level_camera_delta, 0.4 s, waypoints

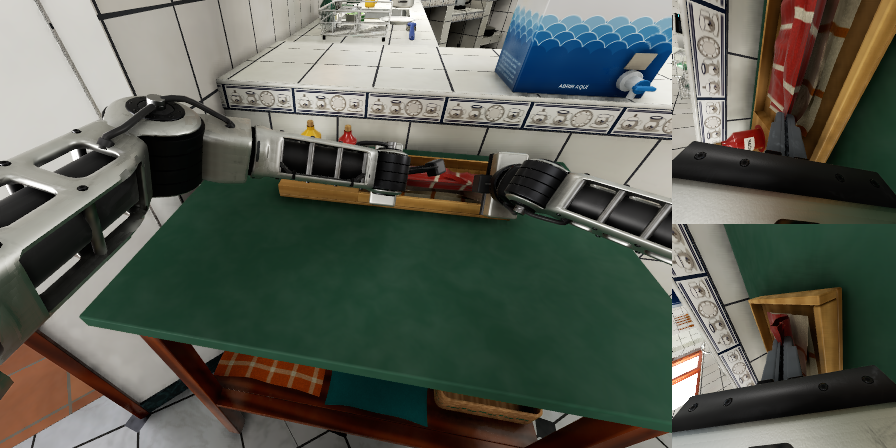R 307 348 505, 14 56 82, -10 83 -55, 2. L 106 347 540, 15 56 82, -10 83 -55, 2. Base. Head 15 42. Camera 1154, 0 67 74, 100 0 0

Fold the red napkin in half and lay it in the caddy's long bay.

R500500500500500500501 L500500501500500500501 B500500500 E499500
